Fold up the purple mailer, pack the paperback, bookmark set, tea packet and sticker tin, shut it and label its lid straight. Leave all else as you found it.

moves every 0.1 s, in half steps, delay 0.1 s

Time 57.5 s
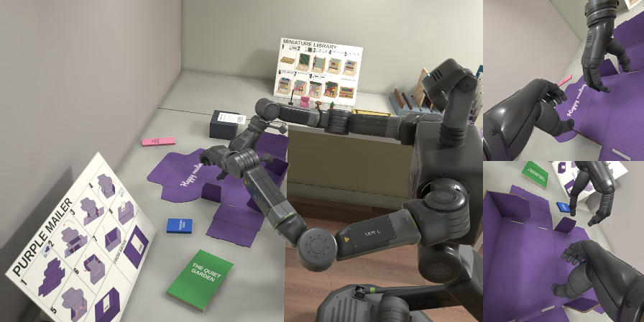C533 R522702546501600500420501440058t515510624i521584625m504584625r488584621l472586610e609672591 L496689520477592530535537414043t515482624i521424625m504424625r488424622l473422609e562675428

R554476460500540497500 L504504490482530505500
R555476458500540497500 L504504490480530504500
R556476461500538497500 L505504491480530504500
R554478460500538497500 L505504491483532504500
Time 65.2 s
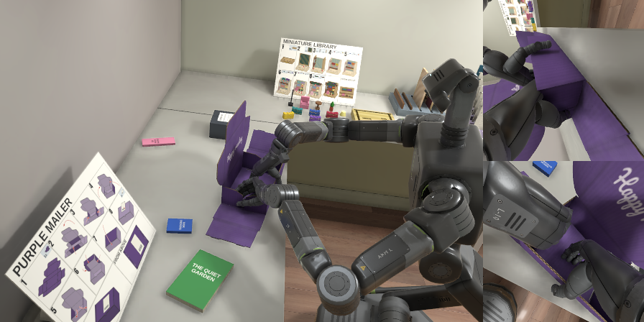C533 R541710527530595495405531509061t515509625i521584626m504586625r488584621l472586610e605676582 L518710508425563519470494405000t514462624i521449624m504450625r488450621l473451609e573687406

R516494500506500529500m500502501
R516480503505500528500m500501500 Li499510496m500507497l499501500
R518448510503498521500i500495501m500498500
R520420520503496518500i499490501m500497500
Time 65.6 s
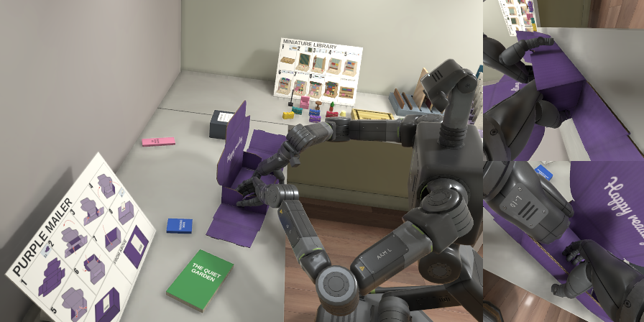C533 R543708528512599498401512509066t515510625i522595625m504587626r488584621l472586610e609677588 L518710508425563519470494405000t515462624i521449625m504450625r488450621l472451609e573687406

R518404534501492517500m500497499
R514412544500486518500i500495500
R504428565498478517500i500498500e542472561
R494452580497470516500e558484567 L501508498
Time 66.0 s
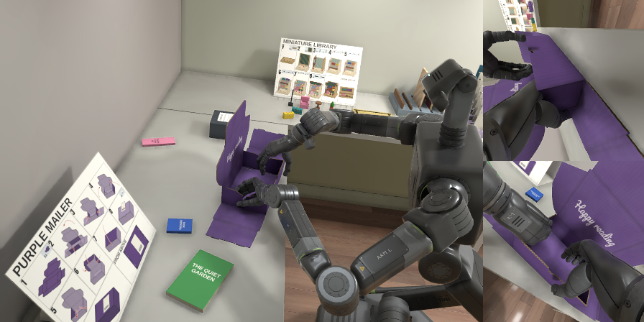C533 R545691535498600499400499502059t515510625i521585626m504584625r488584621l472586610e614671598 L518710508425563519470494405000t515462624i521449625m503450625r488450621l472452609e573687406

R487462590495466517500e568492565
R486468592495464517500
R486466592495464517500
R485468593495464517500
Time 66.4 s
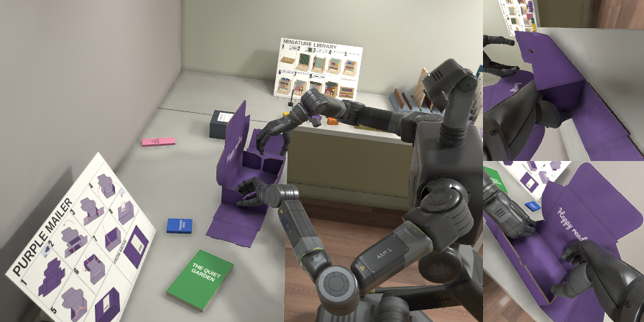C533 R542683553488599495403487478059t515510625i521584626m504584625r488584621l472586610e628669610 L518710508425563519470494405000t515462624i521449625m503450625r488450621l472452609e573687406

R486468592495464517500
R490472590495464517500 Lt508473487
R506482590494466519500
R524498588490468520500
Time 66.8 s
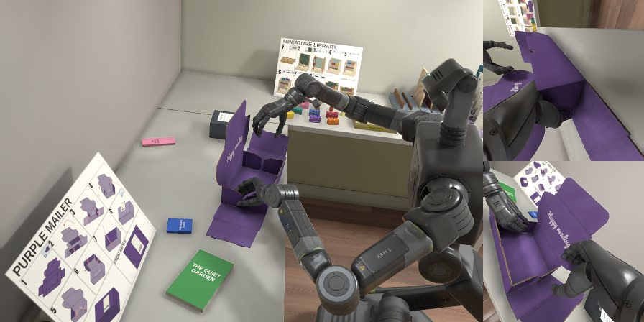C533 R539677572478597486414474455059t515510625i521584626m504584625r488584621l472586610e637670616 L518710508425563519470494405000t515462624i521449625m503450625r488450621l472452609e573687406

R544512586486470522500
R557520584485472524500
R557522574487474521500
R549520562488478516500
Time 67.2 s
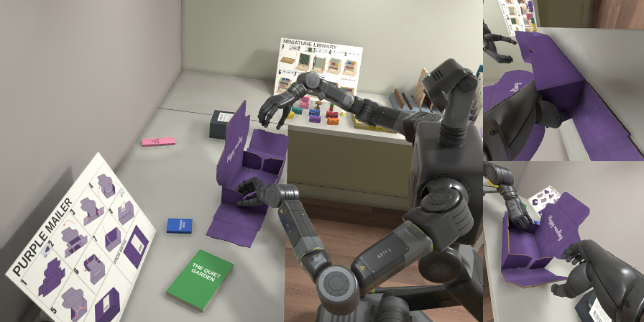C533 R548679590467590472430457443059t515510625i521584626m504584625r488584621l472586610e651676619 L518710509425563519470494405000t515462624i521449625m503450625r488451621l472452609e573687406

R529512536491486511500
R512504513
hold
hold
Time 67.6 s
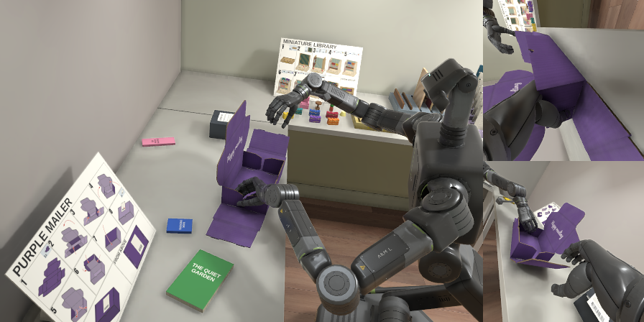C533 R553682596464586464438449440059t515510625i521584626m504584625r488584621l472586610e654678620 L518710509425563519470494405000t515462624i521449625m503450625r488451621l472452609e573687406

hold
hold
R501498496
R500498494
hold
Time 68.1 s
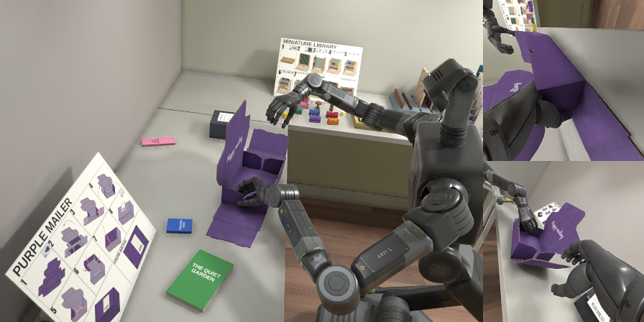C533 R553682596464586464438449440059t515510625i521584626m504584625r488584621l472586610e654678619 L518710509425563519470494405000t515462624i521449625m503450625r488451621l472452609e573687406

hold
hold
R500528500500498500500t500503500i500496500m500496501r500495500l500497500
R500562503499496502500l500496500
R500592503496496505500t500503500i500495500m500495500r500495500e509536487 Lt509473487r500502499l500501499
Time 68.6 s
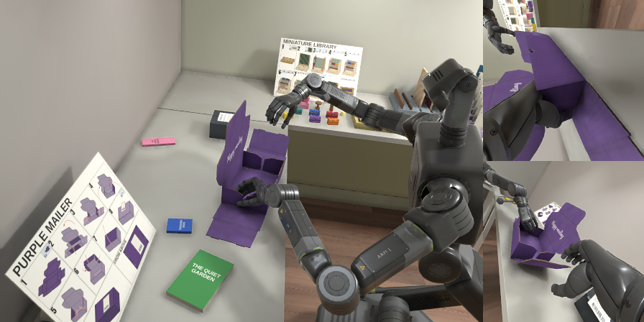C533 R552686596465586464439449439056t515511625i521582626m504582626r488582621l472584610e654681618 L518710508425563519470494405000t515462624i521449625m503450625r488451621l472452609e573687406

R500602503496496505500t500504500i500495500m500495500r500496500l500497500e506542484
R497592495496494505500l500496500e496540480
R492574482497490503500t500504500i500497500
R483540461497486503500t500502499i500498499m500498499
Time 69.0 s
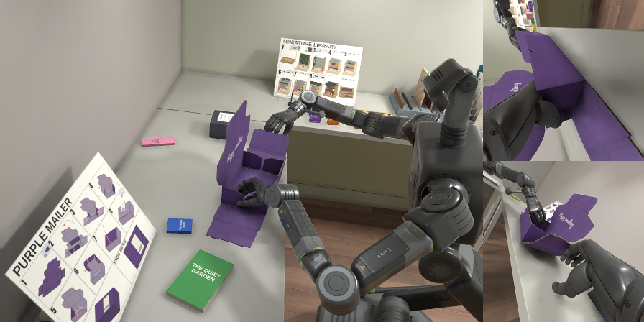C533 R552705596463584459443445439046t515515625i521577626m504577626r488577621l472579610e654688615 L518710509425563519470494405000t515462624i521449625m503450625r487451621l472452609e573687406

R476510442499482502500t500507499i500495499m500497499
R474480435499476502500t500501500i500501500m499500500
R473462437499470502500i500501500m500501500
R474454442497466503500
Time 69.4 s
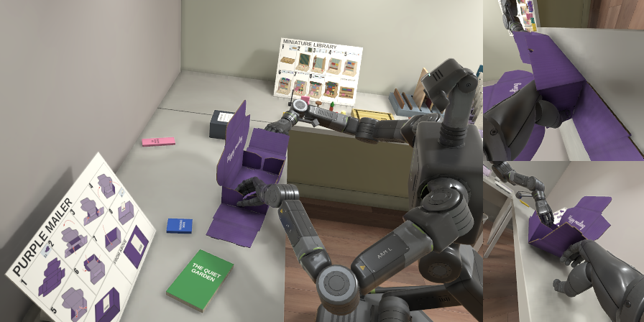C533 R547706585469583453453444432040t515519624i521575625m504575625r488577621l472578610e643690610 L518710509425563519470494405000t515462624i521449625m503450625r487451621l472452609e573687406

R472454444497466503500m500501500
R474460442495468503500 Lt507473488l501499500
R475466444493472502500
R480474447493482502500
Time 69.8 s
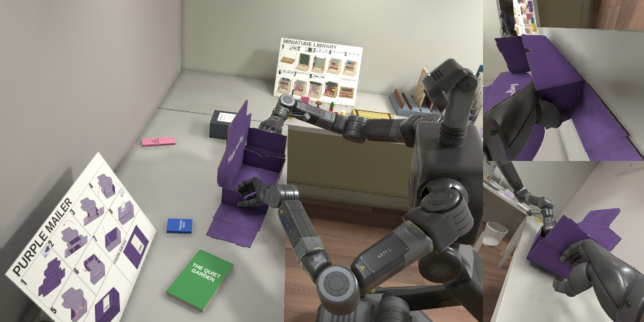C533 R542698573479580444471440425042t515518625i521575625m504575625r488577621l472578610e628685603 L518710508425564519470494405000t516461624i521448625m503450625r487451621l473452608e574687406

R484480451496490502500e470492482 Li498512494m502507496
R488488453500496500500m500503501e484496488
R487494454506498500500i500501501 Lm501506497r501502499
R489504455514500496500i500503501m500506502
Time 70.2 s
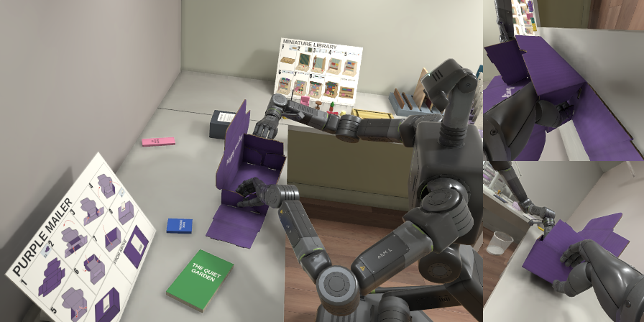C533 R539694565482579441476439425039t515518625i521572624m504571624r488576621l472578610e624684601 L518710508425563519470494405000t516460624i519447625m505451624r488452620l473451608e574687405

R489508458522500493500i500505501m500509502
R490512462530498489500i500508501m500511502r500502501
R491514468537498488500i500509502m500513503 Lt505475488i501515494m500504498r500499500
R494516471542498486500i501510502m500514503
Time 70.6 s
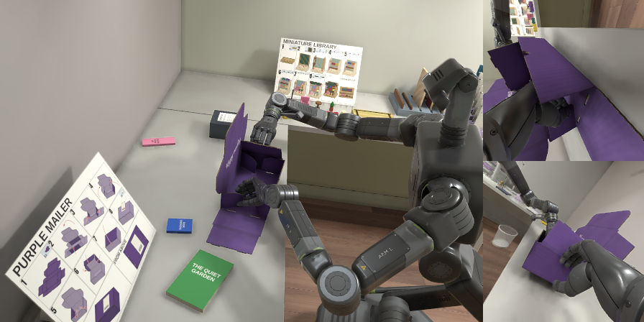C533 R537695561486587454474452417037t515518625i521571625m504569624r488575621l472578610e621680600 L518710508425563519471494405000t517460624i518445625m504452624r488454620l473451608e574687405

R494518473542498486500i501510501m500515503r499502501
R494524473540498487500i500511501m500516503 Lt503476488i501517493
R494530476540500487500i500511500m500518503
R496536478539500489500i500512500m499519503
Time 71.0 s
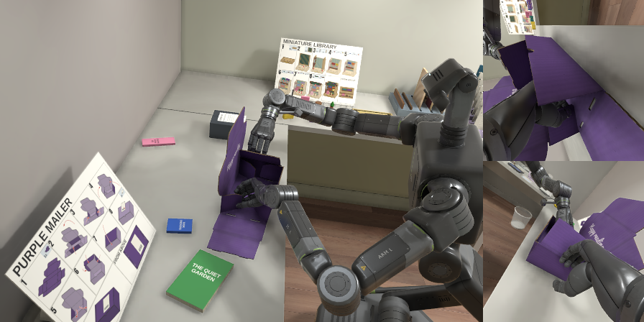C533 R537698560494598479472478407037t515518625i521571626m505569624r487576622l472578610e617674599 L517710507425564518472493404000t518461624i519445626m504452624r488453620l473451608e574687405

R496554480537500488500i500513500m499520502r500502500 Lt501475489m501503499
R498572485527500487500i500514501m498521503r500503500e486502485
R496502499500500500500t500501500r500502500l500499500 L496502499500500500500
R494502500498500499500i500516502m498520505 Lt500474488m500502498
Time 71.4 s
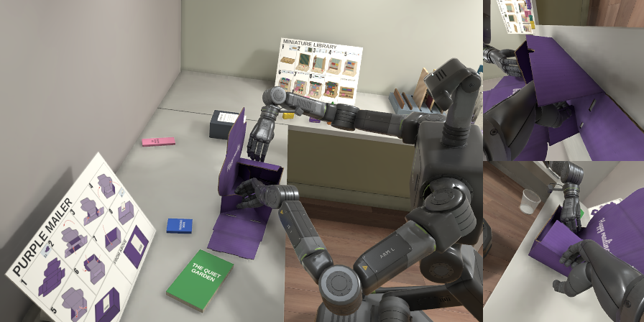C533 R537698559495600494471493405038t515518625i521571624m505571623r487575621l472578610e615671599 L517710507425564517472493404000t518461624i519446626m505452624r488453620l473451608e574687405

Rm497519504
Rt500501500i500510500r500499500 Lt499477489i501518492
Rm497514502
Ri500509500
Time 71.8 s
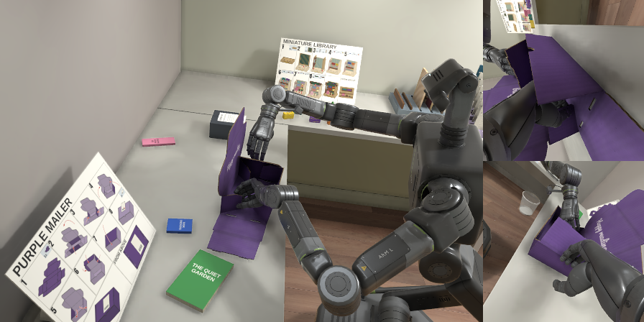C533 R536697561495600492471491405043t515519625i521577626m504577626r487576622l472578610e615670599 L517710506425564517473493404000t518459623i518445626m504451624r488453620l473451608e574687405

Rt500498500i500511500m498516502r500502500l500502500 Lt498477489m500504498
R500504494t500492500i500517499m498522501r500507500l501506500
R506498502500502497500t500491500i500520499m498525500r500508500 Lt497477489
R509492508498502496500i500519498m498524499r500506500l501505500
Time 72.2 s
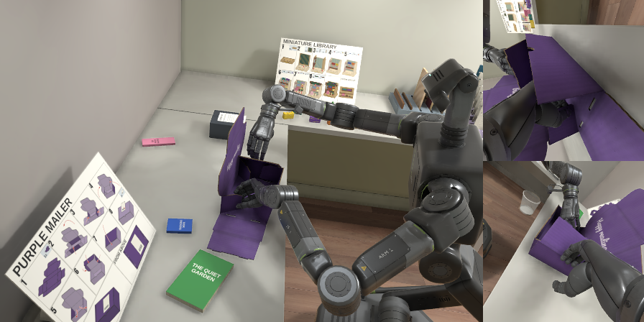C533 R537697562496600493471492405056t515513625i521584626m503584627r487582622l473583610e615670600 L517711506425564517473493404000t518459623i518444626m504451624r488453620l473451608e574687405

R511484509l500504500
R513474509500506497500m499514498 Lt496478489i502519491
R518466510503514497500i501503500m500509499
R522460514504520498500i501495501m501503499
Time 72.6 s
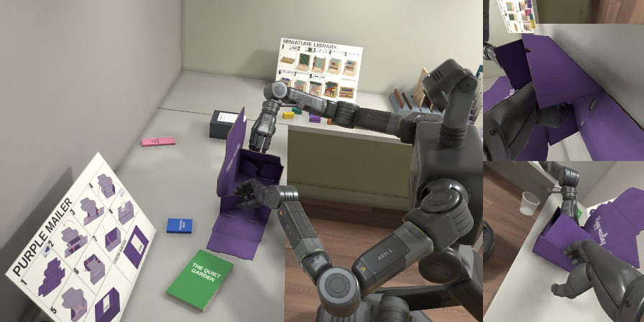C533 R539692564498600493466492406073t515510625i521597624m502600625r487584622l473587610e617669602 L517710506425563517473493404000t518459623i518445625m504450624r488453620l473451608e574687405

R525458517504522498500i500489502 Lt495478490i501518492
R526456510504528498500i500489501m501496500
R527454500505534497500m501495500
R526452491505538497500m501489501 Lt495478490i503519492
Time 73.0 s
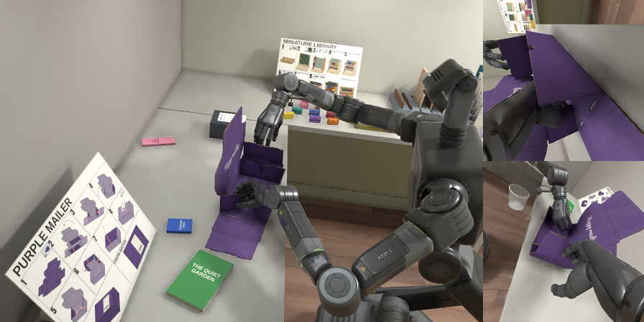C533 R544683566498600497448496414066t515510625i521585625m503596625r487584622l473587610e623666608 L517710506425564517473493404000t516459623i516445625m504450625r488453620l473451608e574687405

R526454486505538497500m501489501
R524466476504538495500m500491500
R520478462503538497500
R515490449501538496500 Li499518492
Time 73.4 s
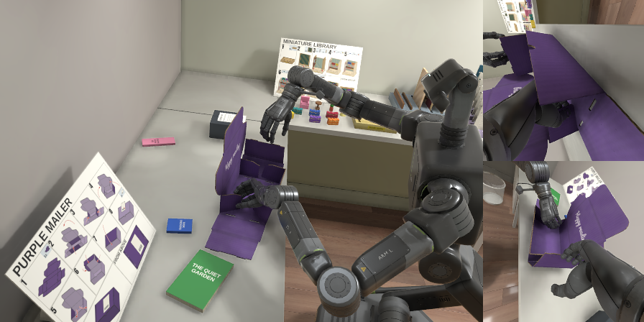C533 R549676561500600501427500431059t515510625i521584625m504584625r487584622l473587610e626662611 L517710506425563517473493404000t517459623i521445626m504451624r488453620l473451608e574687405

R512496438500538497500
R510500434501540498500 Lt493478490
R513500434501540498500 Li501520491
R511502435500538497500
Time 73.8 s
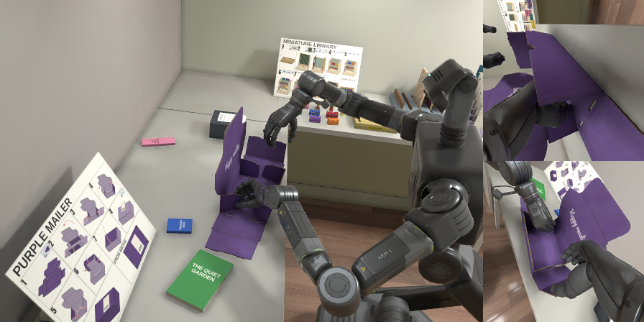C533 R551676548502600501411502454059t515510625i521584625m504584625r487584622l473587610e622661608 L517710506425564517473493404000t516459623i519444626m504450625r488453620l473451608e574687405

R509506436500538497500
R503516439500538497500 Lt492478490i499515494
R502524440501540498500
R498530448501538498500 Li498516493
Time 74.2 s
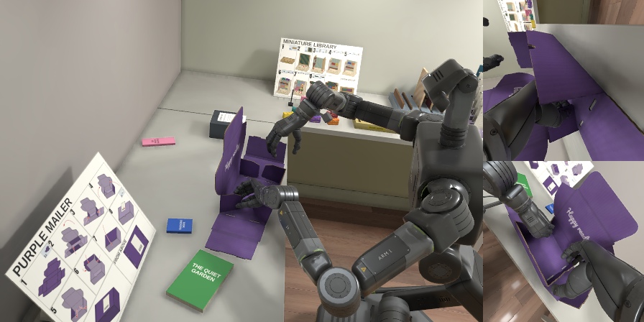C533 R552679536504600501402504480059t515510625i521584625m504584625r487584622l473587610e614661601 L517710506425563517473494404000t517459623i521444626m504450625r488453620l473451608e574687405

R497530452500534497500e466502460 Li498518492
R498522469498522499500
Lt492479490i501520491
R503502500500502500500 Li503522490
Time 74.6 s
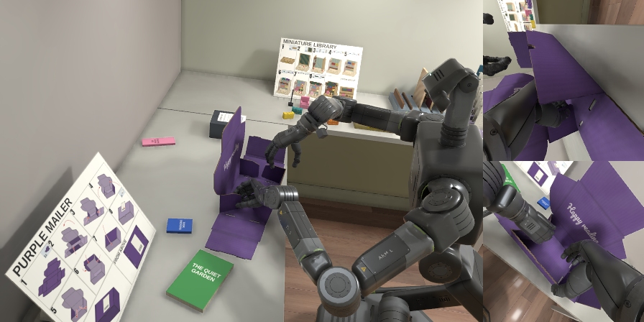C533 R551684528505600500400505496059t515510625i521584625m504584625r487584622l473587610e610661595 L517710506425564517473494404000t515459623i516444626m504450625r488453620l473451608e574687405

hold
hold
hold
Lt492479490i501521491
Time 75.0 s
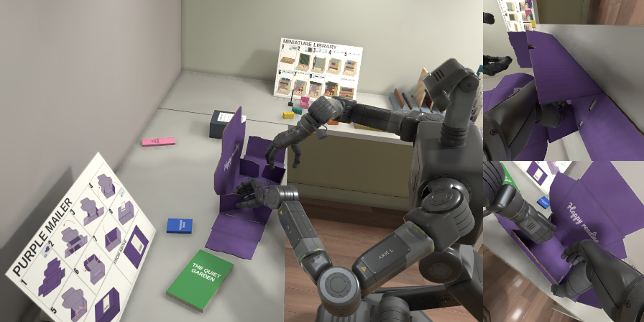C533 R551684528505600500400505496059t515510625i521584625m504584625r487584622l473587610e609661595 L517710506425564517473494404000t515459623i518444626m504450625r488453620l473451608e574687405

R503498505
R502498507 Li500519492
Li499516493
Li500520491
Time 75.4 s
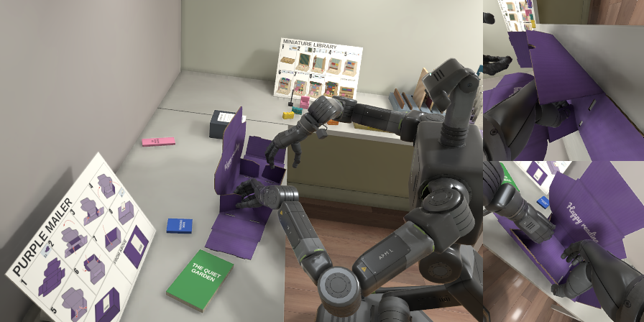C533 R551684529505600500400505496059t515510625i521584625m504584625r487584622l473587610e610661595 L517710506425564517473494404000t515459623i517444626m504449625r488453620l473451608e574687405

Lt492480490i502522490
Li499518492
Li498516493m501504498
Li499519491
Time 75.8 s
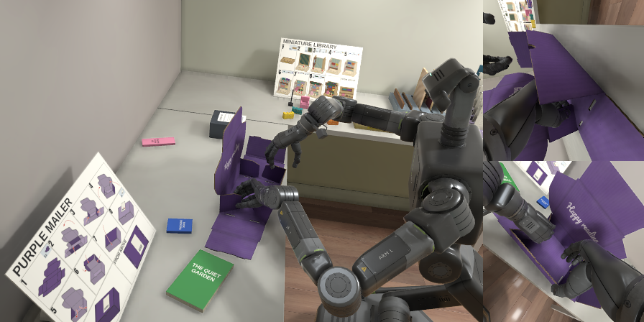C533 R551684529505600500400505496059t515510625i521584625m504584625r487584622l473587610e610661595 L517710506425564517473494404000t515459623i518444626m504450625r488453620l473451608e574687405

Li501521490
R503508497500504500500
R505528486500514500500 Li500518492m500504498
R503552479500518500500 L499504504498502499500i499516493
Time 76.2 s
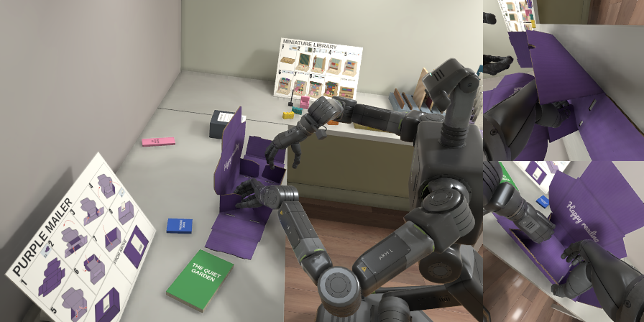C533 R551686528505600500400505500059t515510625i521584625m504584625r487584622l473587610e609662594 L517710506425563517473494404000t516460623i522445626m505450625r488453620l473451608e574687405

R500572484500512500500 L499504504497502495500i498515494
R495582496500506500500 L499504504495502490500t490478490i497513495
R485572505 L499502504495502490500i498518492
R476560509e507524498 L500500506495502490500
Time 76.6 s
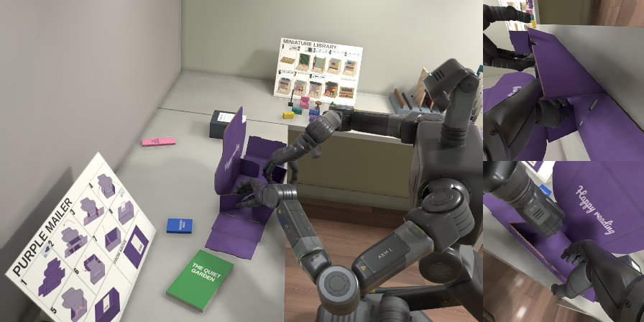C533 R550702526506600500400506506059t515510625i521584625m504584625r487584622l473587610e610671592 L517710506428567517472494404000t516460623i522444626m504450625r488453620l473451608e573686406

R470554511e503518497 L500500506496502489500
R474548509 L500502506495502490500t491479490i498516494
R483540507
R490528505498500496500
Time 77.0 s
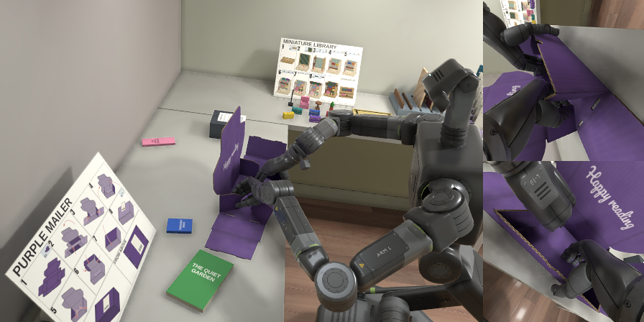C533 R544712527505600500400505506060t515509625i521584625m504584625r487584622l473587610e610674592 L517710506431571515472494404000t516460624i523444626m504451625r488453620l473451608e572684407

R493516505499500486500
R493508505498500475500i500501500
R492508503499500465500
R495508503498500466500t500501500m500502501
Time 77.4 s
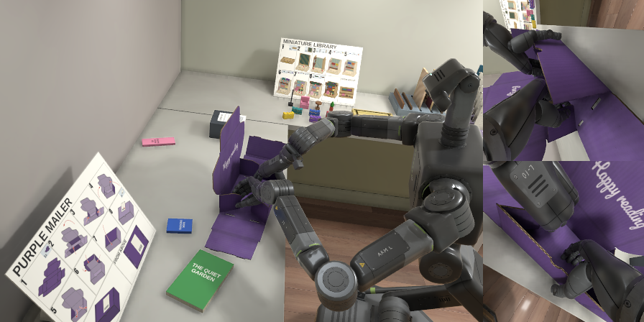C533 R543712528518598499402518506057t515509625i521580625m504582625r487584622l473587610e607673588 L517710506431571515472494404000t516460624i523444626m504451625r488453620l473451608e572684407

Ri500505501
Rt500502500i500506501m500504501
Li497516493m500502499
Ri500507501
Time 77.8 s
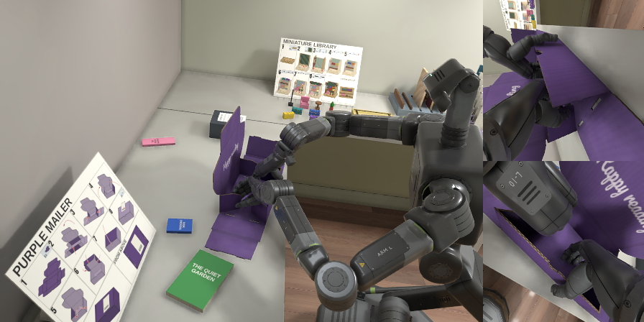C533 R542711528525597498403525506057t515509624i521580625m504582625r487584622l473587610e606672586 L517710506431571515472494404000t516460623i523444626m504451625r488453620l473451608e571684407

Rt499502500i500508501m501505501 Li497518491
R504514511 Lt492479490i498520490
R500516521i500509501
R496516531501502493500i500510500m500505501 Li500521490
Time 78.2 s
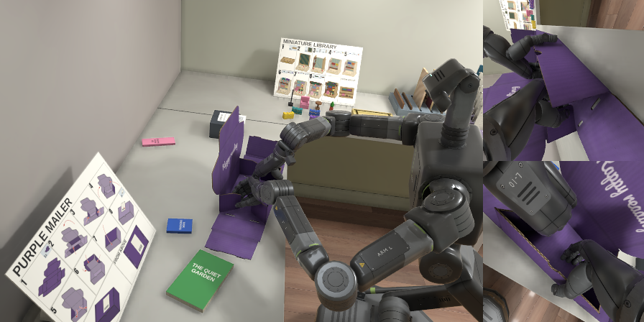C533 R542711528525597498403525505057t515510624i522580626m505583625r487584622l473587610e606672587 L517710506431571515472494404000t515460623i520444626m504450625r488453620l473451608e571684407

R497516540i499511500
R499516544i498512500
R501516544i498511499m499504501 L499504507
R503518545t497504500
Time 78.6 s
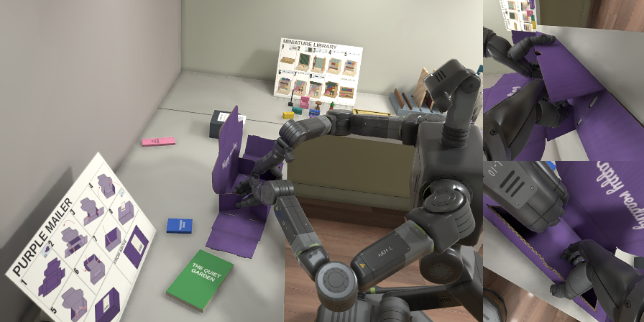C533 R542711533524597498403524505062t517507624i522584626m505586626r487584622l473587610e608672590 L517710506431571516472494404000t515460623i521445626m504450625r488453620l473451608e571684407

R503518542t497505500i498502499m499500500r500496500l500497500
R502518537t498510500i498496500m499498500l500495500
Rt498514499i499492500m499496499 L498504506498500499500
hold
